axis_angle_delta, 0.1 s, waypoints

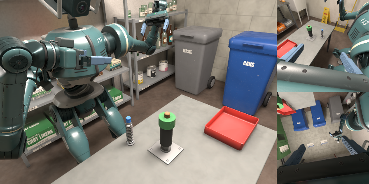R 357 -127 371, -4 96 -29, -100 -4 1, 110. L 230 316 358, 37 -79 -50, -93 -32 -19, 110. Base. Camera 811 -410 537, -61 62 -50, 73 68 -4

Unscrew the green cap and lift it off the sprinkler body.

right position: 0.0 0.0 0.0
left position: 0.0 0.0 0.0
base: 0.4 1.0 -0.5
